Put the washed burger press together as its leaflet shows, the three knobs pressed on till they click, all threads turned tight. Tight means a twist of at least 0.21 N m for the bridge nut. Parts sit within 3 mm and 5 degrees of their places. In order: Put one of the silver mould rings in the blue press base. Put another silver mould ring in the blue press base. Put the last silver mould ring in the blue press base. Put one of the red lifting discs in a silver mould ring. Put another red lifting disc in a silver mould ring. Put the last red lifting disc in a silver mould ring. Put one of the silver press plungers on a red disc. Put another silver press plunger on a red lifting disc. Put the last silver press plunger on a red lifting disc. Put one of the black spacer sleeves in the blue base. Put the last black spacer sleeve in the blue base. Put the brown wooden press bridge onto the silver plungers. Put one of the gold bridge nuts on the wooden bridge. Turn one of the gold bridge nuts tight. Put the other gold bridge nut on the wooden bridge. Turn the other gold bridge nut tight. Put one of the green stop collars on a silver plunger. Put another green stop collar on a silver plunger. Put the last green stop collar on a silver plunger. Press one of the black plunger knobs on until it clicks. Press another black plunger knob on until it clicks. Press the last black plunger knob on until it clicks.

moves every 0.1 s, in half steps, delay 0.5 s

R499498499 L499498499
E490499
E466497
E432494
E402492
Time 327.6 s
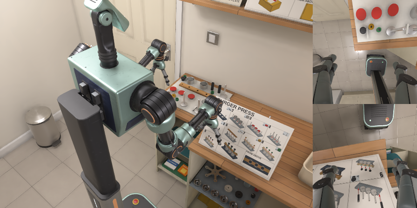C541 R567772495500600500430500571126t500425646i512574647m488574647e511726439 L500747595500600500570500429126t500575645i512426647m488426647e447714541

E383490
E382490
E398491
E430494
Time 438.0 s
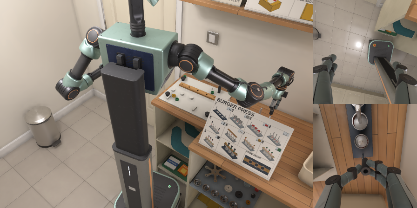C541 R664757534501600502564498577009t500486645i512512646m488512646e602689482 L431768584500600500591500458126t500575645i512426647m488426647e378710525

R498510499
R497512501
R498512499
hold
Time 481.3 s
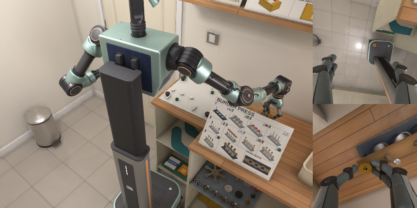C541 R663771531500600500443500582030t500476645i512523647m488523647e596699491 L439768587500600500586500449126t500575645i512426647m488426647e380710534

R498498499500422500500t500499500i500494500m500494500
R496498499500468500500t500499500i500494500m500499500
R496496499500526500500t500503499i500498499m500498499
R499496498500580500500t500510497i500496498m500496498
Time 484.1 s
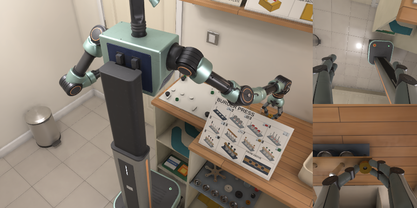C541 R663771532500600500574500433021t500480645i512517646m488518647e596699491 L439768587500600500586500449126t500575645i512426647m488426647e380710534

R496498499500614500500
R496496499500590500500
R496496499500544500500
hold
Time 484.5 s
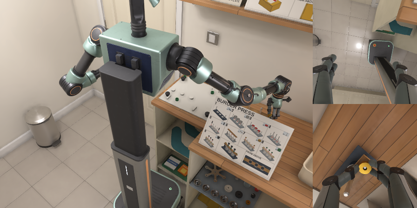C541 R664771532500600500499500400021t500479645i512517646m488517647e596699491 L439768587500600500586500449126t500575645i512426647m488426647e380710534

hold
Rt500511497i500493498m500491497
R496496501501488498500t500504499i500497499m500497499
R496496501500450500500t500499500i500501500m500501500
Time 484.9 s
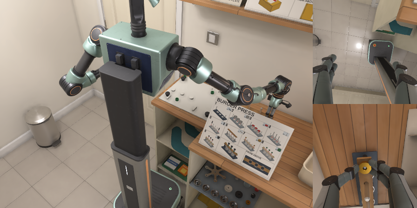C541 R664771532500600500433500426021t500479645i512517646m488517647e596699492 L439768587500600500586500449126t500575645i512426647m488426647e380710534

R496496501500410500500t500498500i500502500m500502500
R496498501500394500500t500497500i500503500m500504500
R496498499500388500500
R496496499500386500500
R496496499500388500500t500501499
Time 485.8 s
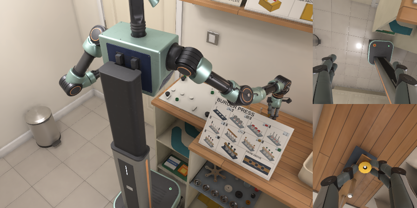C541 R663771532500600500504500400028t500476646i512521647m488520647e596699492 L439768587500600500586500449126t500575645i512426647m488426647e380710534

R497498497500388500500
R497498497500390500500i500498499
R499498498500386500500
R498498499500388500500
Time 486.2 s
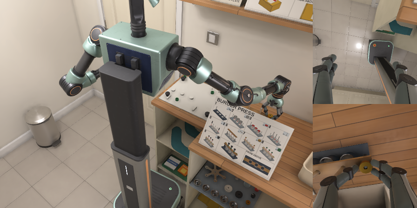C541 R663771532500600500577500437028t500476645i512522647m488521647e595700491 L439768587500600500586500449126t500575645i512426647m488426647e380710534

R496496499498390499500
R499496498498386499500
R499498498500388500500
R499498498500388500500i500500501m500499500
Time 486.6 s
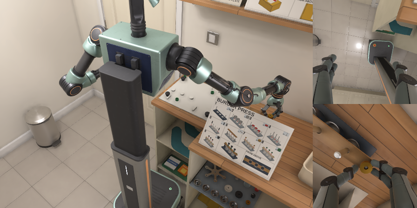C541 R663771532500600500600500505028t500476645i512522646m488522647e595700491 L439768587500600500586500449126t500575645i512426647m488426647e380710534

R499498498500388500500
R498496499500390500500
R500496500498390499500
R500498500498390499500i500501500m500501500
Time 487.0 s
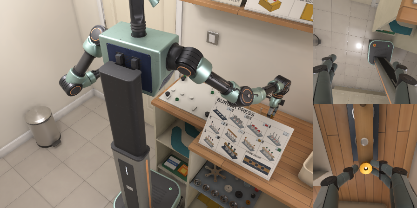C541 R663771532500600500553500585028t500476645i512521646m488522647e596700491 L439768587500600500586500449126t500575645i512426647m488426647e380710534

R498498499500388500500i500502500m500502500
R498496499500388500500
R498496499500388500500t500502500i500498500m500497500
R498498501500390500500t500505500i500495500m500494500
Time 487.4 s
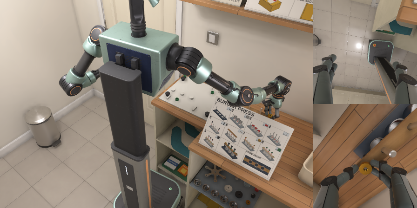C541 R663771531500600500481500598028t500476645i512521646m488522647e596699491 L439768587500600500586500449126t500575645i512426647m488426647e380710534

R498498501500392500500t500501500
R498496501500424500500t500499500i500495500m500494500
Rt500502499i500499500m500498499
R499498498500528500500t500508498i500497499m500496499
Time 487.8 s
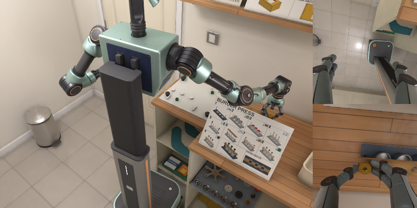C541 R663771532500600500409500542029t500476645i512522646m488523647e596699491 L439768587500600500586500449126t500575645i512426647m488426647e380710534

R499498498500578500500t500513496i500493497m500493497
R499498498500606500500t500515495i500490497m500490497
R497498497500610500500i500491497m500490496
R497496497501612498500i500491497m500490496
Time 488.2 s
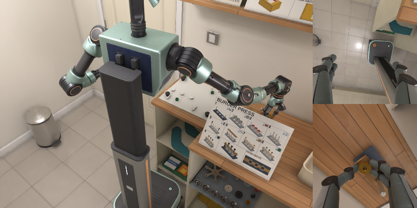C541 R664771532500600500404500473024t500477646i512519647m488518647e596699492 L439768587500600500586500449126t500575645i512426647m488426647e380710534

R495496497498612499500
R495496497500614500500
R495498497500614500500
R495496497500614500500
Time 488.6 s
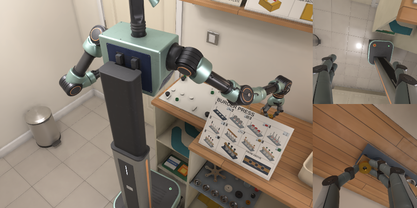C541 R664771532500600500400500505021t500479645i512517646m488517647e596699492 L439768587500600500586500449126t500575645i512426647m488426647e380710534

R495496497500610500500
R495496497500612500500
R495496497500612500500
R492496498501610498500
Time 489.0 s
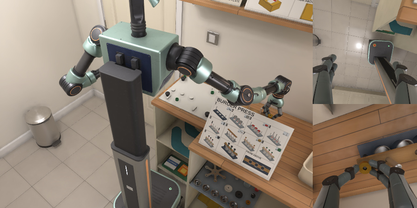C541 R664771532500600500446500584021t500479645i512517646m488517646e596699491 L439768587500600500586500449126t500575645i512426647m488426647e380710534

R492496498501610498500
R494498498500612500500
R494496498500612500500
R494496498500612500500i500489496m500489496
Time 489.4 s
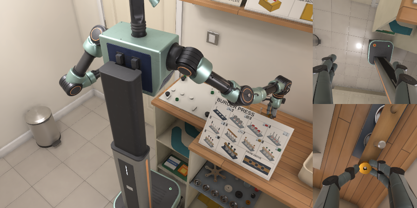C541 R663771532500600500529500596021t500480645i512518646m488517647e596699491 L439768587500600500586500449126t500575645i512426647m488426647e380710534

R494498498500614500500
R494496498500612500500
R496496499502610501500
R496498499502614501500
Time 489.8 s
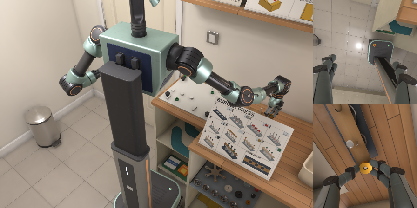C541 R663771532500600500591500542021t500480645i512518646m488518647e596700491 L439768587500600500586500449126t500575645i512426647m488426647e380710534

R496496499500614500500
R496496499500612500500
R496496499500612500500
R496496499500614500500
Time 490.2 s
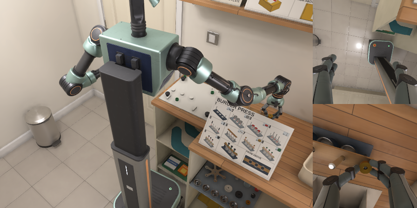C541 R663771532500600500595500470020t500480645i512518646m488518647e596699491 L439768587500600500586500449126t500575645i512426647m488426647e380710534

R496496499500614500500
R496496499500612500500
R496496499500590500500
R496496499500546500500
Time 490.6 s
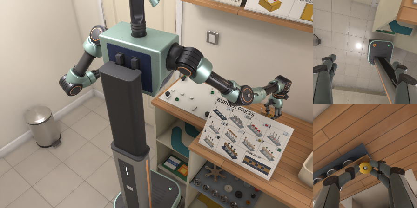C541 R663771532500600500531500405020t500480645i512518646m488517646e596699492 L439768587500600500586500449126t500575645i512426647m488426647e380710534

hold
hold
R496496499500498500500t500510497i500492498m500492498
R496496499500488500500t500504499i500497499m500497499
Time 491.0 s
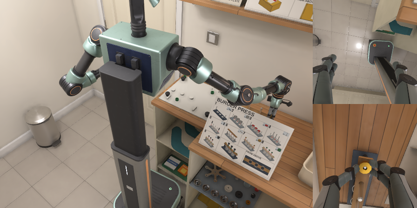C541 R664771532500600500448500415020t500480645i512517646m488517646e596699492 L439768587500600500586500449126t500575645i512426647m488426647e380710534

R496496499501450498500t500499500i500501500m500501500
R496496499501410498500t500498500i500502500m500502500
R496498499500392500500t500497500i500503500m500503500
R496498499498388499500
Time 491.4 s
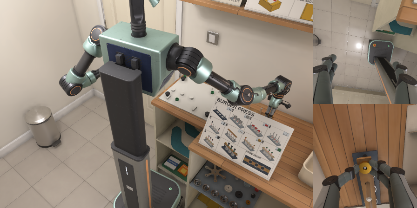C541 R664771532500600500432500427020t500480645i512517646m488517646e596699492 L439768587500600500586500449126t500575645i512426647m488426647e380710534

R496498499498388499500
R496498499500386500500i500502500m500503500
R496496499500388500500
R497496497500390500500t500501500
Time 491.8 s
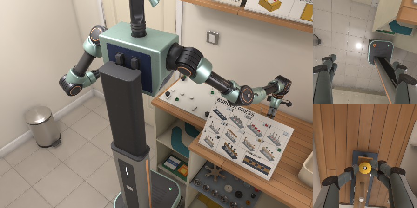C541 R663771532500600500453500412023t500478646i512519646m488518647e596699492 L439768587500600500586500449126t500575645i512426647m488426647e380710534

R497496497500388500500
R497498497500390500500
R499498498500390500500
R499498498500388500500
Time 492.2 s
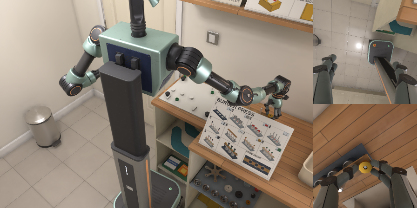C541 R663771532500600500546500411029t500476646i512522647m488521647e595700492 L439768587500600500586500449126t500575645i512426647m488426647e380710534

R499496498500386500500
R499498498498388499500t500499500
R499498498498388499500
R498498499500390500500
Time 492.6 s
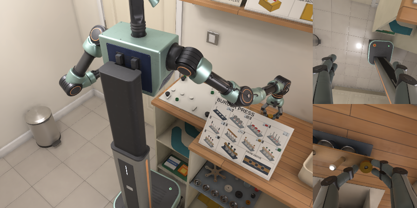C541 R663771532501600500597500474029t500476646i512523647m488523647e595700491 L439768587500600500586500449126t500575645i512426647m488426647e380710534

R498496499500390500500
R499496498500388500500
R499498498500390500500
R498498499498390499500
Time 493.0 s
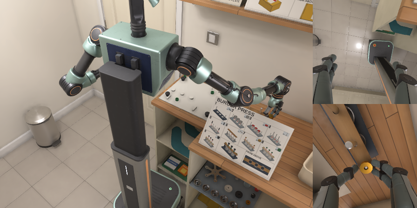C541 R663771531501600500583500556029t500476646i512523647m488523647e595700491 L439768587500600500586500449126t500575645i512426647m488426647e380710534

R498496499498390499500
R500496500500390500500
R500498500500388500500
R498498499500390500500
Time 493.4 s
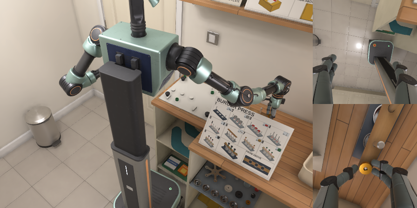C541 R663771531500600500513500599030t500476646i512523647m488523647e596699491 L439768587500600500586500449126t500575645i512426647m488426647e380710534

R498498499498390499500t500503500i500498500m500498500
R498496499498388499500t500505500i500495500m500495500
R498496501500390500500t500505500
R498498501500420500500t500501500i500495500m500495500
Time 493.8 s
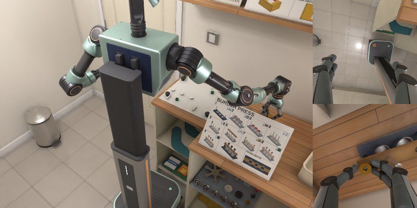C541 R663771531500600500434500575030t500476646i512523647m488523647e596699491 L439768587500600500586500449126t500575645i512426647m488426647e380710534

Rt500500499i500495500m500499500
R496498499500526500500t500503499i500499500
R497496497500578500500t500509498i500497499m500496499
R499496498500604500500t500513496i500495497m500493497
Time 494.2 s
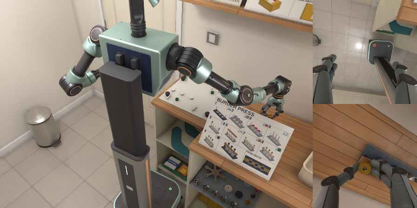C541 R663771532500600500400500502027t500477646i512521647m488521647e596699492 L439768587500600500586500449126t500575645i512426647m488426647e380710534

R499498498500612500500t500509497i500497498m500495498
R497498497501610498500t500509497i500495498m500494498
R495496497501610498500t500510497i500493498m500493498
R495496497500610500500t500512496i500492498m500491497
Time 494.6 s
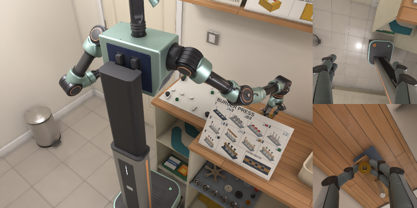C541 R663771532500600500403500477024t500477646i512517647m488519647e596699492 L439768587500600500586500449126t500575645i512426647m488426647e380710534

R495496497500610500500t500513495i500491497m500490496
R494496498500612500500t500513495m500489496
R494496498500612500500i500491497
R494496498501614498500m500489497
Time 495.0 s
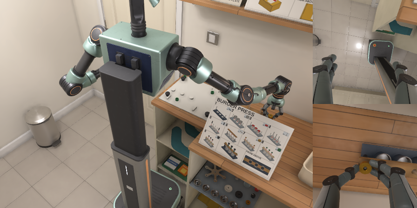C541 R664771532500600500417500555022t500479646i512518646m488519646e596699492 L439768587500600500586500449126t500575645i512426647m488426647e380710534

R494496498501612498500
R494496498502612501500
R494496498502612501500
R494496498500612500500
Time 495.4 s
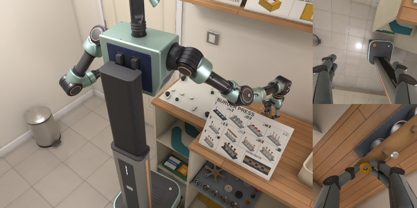C541 R663771532500600500475500597021t500480645i512518646m488519646e596699491 L439768587500600500586500449126t500575645i512426647m488426647e380710534

R494496498500612500500
R496496499500610500500
R496496499500612500500
R496496499500610500500
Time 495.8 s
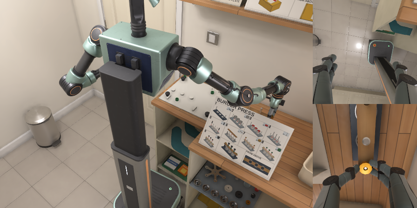C541 R663771532500600500565500576021t500480645i512518646m488519647e596700491 L439768587500600500586500449126t500575645i512426647m488426647e380710534

R496496499500614500500
R496496499500612500500
R496496499500614500500
R496496499500612500500
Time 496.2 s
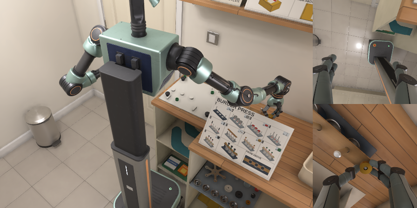C541 R663772532500600500600500501021t500481645i512518646m488519647e595700491 L439768587500600500586500449126t500575645i512426647m488426647e380710534

R497496497500612500500
R497496497501614498500
R497496497501612498500
R497496497500612500500
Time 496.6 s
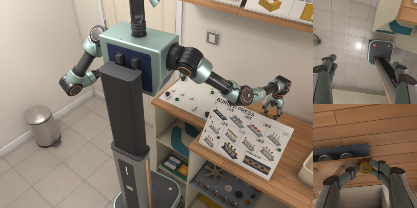C541 R663772532500600500575500434021t500480645i512518646m488519647e596699492 L439768587500600500586500449126t500575645i512426647m488426647e380710534

R496496499500590500500
R494496498500546500500
R494496498500512500500
hold
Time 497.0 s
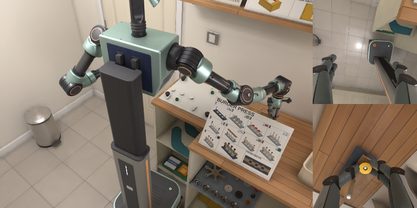C541 R664772532500600500498500400021t500480645i512518646m488518647e596699492 L439768587500600500586500449126t500575645i512426647m488426647e380710534

hold
R496496499500498500500t500507498i500495498m500494498
R496496499500488500500t500501500i500499500m500499500
R494496498500448500500t500499500i500501500m500501500
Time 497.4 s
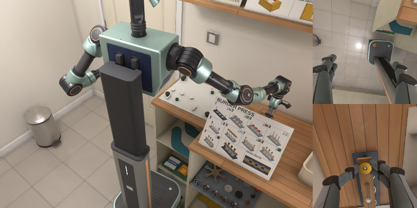C541 R664772532500600500433500426021t500480645i512517646m488518647e596699492 L439768587500600500586500449126t500575645i512426647m488426647e380710534

R494498500500406500500t500498500i500503500m500503500
R496498499500388500500t500498500i500503500m500504500
R496498499500384500500
R498496499500386500500
R498496499500384500500i500502500m500502500
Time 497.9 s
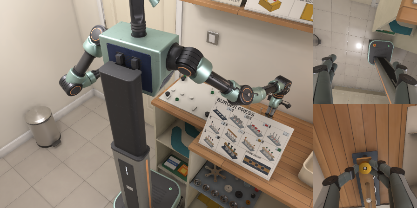C541 R664772532500600499434500425022t500479646i512517646m488518647e596699492 L439768587500600500586500449126t500575645i512426647m488426647e380710534

R496496499500386500500
R497498497500384500500
R497498497500384500500
R497498497500384500500
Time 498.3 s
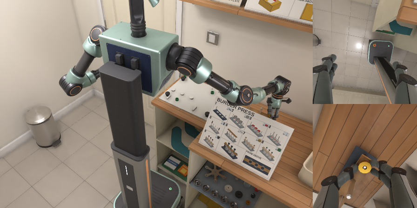C541 R663772532500600500507500400028t500476646i512521646m488521647e595700492 L439768587500600500586500449126t500575645i512426647m488426647e380710534

R499496498500386500500
R499496498500386500500
R499498498498390499500
R499498498498392499500
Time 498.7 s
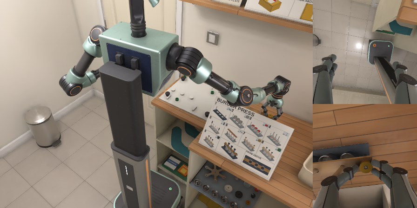C541 R663771532500600500574500432030t500476646i512523647m488523647e595700491 L439768587500600500586500449126t500575645i512426647m488426647e380710534

R498498499499388502500
R499496498499392502500
R499498498500390500500
R499498498500390500500
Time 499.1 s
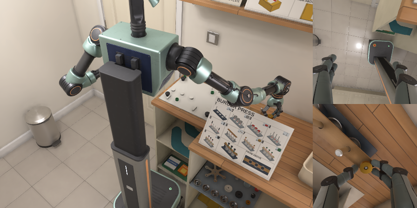C541 R663771532500600500597500525030t500476646i512523647m488523647e595700491 L439768587500600500586500449126t500575645i512426647m488426647e380710534

R498496499500390500500
R498496499500390500500
R498498499500392500500
R500498500500390500500
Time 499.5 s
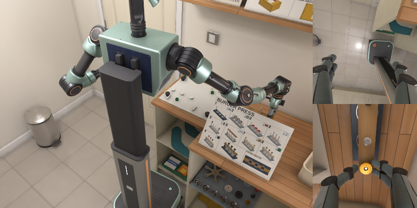C541 R663772532500600500547500588030t500476646i512523647m488523647e596699491 L439768587500600500586500449126t500575645i512426647m488426647e380710534

R500498500500390500500
R498496499500392500500
R498496499500390500500t500506500i500495500m500495500
R498498499500388500500
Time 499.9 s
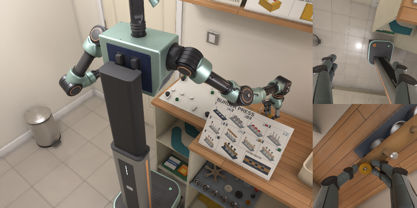C541 R663771531500600500466500594030t500476646i512523647m488523647e596699491 L439768587500600500586500449126t500575645i512426647m488426647e380710534

R498498501500410500500t500504499i500495500m500495500
R496498501500456500500t500500499i500495500m500498500
Ri500495500m500500499
R496496501501498498500t500506498i500499499m500497499
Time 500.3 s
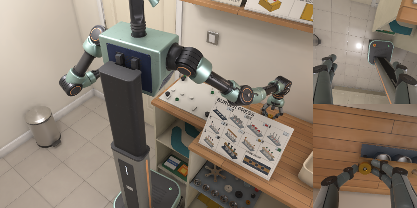C541 R663772532500600500407500538030t500476646i512523647m488523647e596699492 L439768587500600500586500449126t500575645i512426647m488426647e380710534

Rt500512497i500497498m500494498
R498498499i500497498
Rt500512496i500495498m500494498
R496496499500520500500t500516494i500490496m500489496
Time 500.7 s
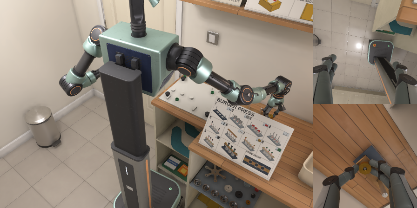C541 R664772532500600500403500477024t500478646i512518647m488519647e596699492 L439768587500600500586500449126t500575645i512426647m488426647e380710534

R496496499500560500500t500524490i500484494m500482494
R496496499500590500500t500530485i500479491m500477491
R494496498500598500500t500530484i500478491m500476490
R494496498500602500500t500530484
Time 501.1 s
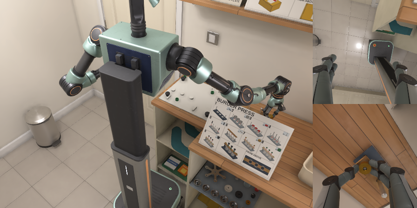C541 R664772532501600500403501476022t500479646i512518646m488519646e596699492 L439768587500600500586500449126t500575645i512426647m488426647e380710534

R496496499500602500500
R496496499501604498500
R496496499501604498500
R497496497500600500500
